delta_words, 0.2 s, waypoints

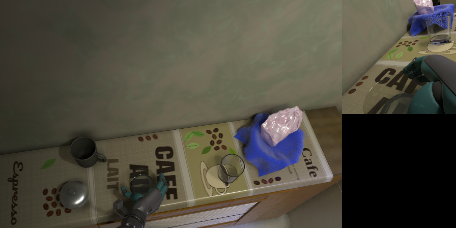R -31 1047 329, -29 58 77, 94 0 35, 93, tips 15 -19 117, 21 113 113, 4 115 117, -13 115 114, -29 110 92. Camera 1982, 5 87 49, 100 -6 0

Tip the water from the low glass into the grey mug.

R left 2 down 4 away 4t500500500i500500500m500500499r500500500l500500500
